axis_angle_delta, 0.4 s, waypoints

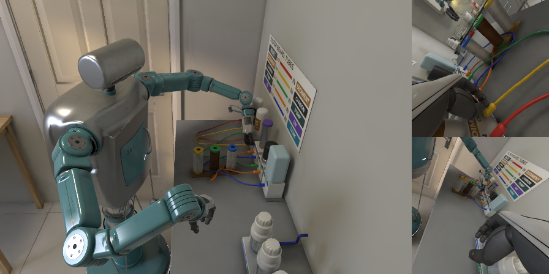R 485 -279 223, 0 0 -100, 29 96 0, 27, tips 15 26 125, 21 68 126, 4 68 126. L 540 397 55, 20 4 -98, -26 97 -1, 0, tips 13 -51 119, 24 -48 123, 2 -51 125. Base. Camera 625 -810 928, -20 79 -58, 96 27 3

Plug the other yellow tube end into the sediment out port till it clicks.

right position: 0.0 0.0 0.0; thumb: 0.0 0.0 0.0; index: 0.0 0.0 0.0; middle: 0.0 0.0 0.0
left position: -2.0 -0.2 -0.4; rotation: -0.13 0.74 0.66 4.8; gripper: 2.6; thumb: 0.1 2.7 0.4; index: 0.0 -1.9 0.3; middle: 0.1 -1.5 0.1
base: 0.0 0.0 0.0
